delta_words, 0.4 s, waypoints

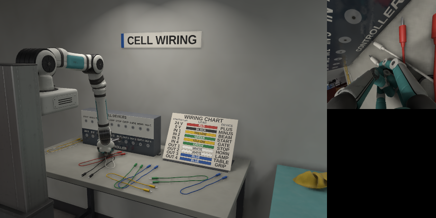R -367 631 1666, -12 71 69, -48 57 -67, 16, tips 0 28 99, 5 -4 143, -7 -11 122, -6 4 143, -26 -8 109. Base. Camera 643, 0 20 98, 100 -1 0

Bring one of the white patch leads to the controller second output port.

R right 2 up 75 near 6 tipaway 3 close 2t500499501i493504495m498498496r507494494l500500500 B500500500
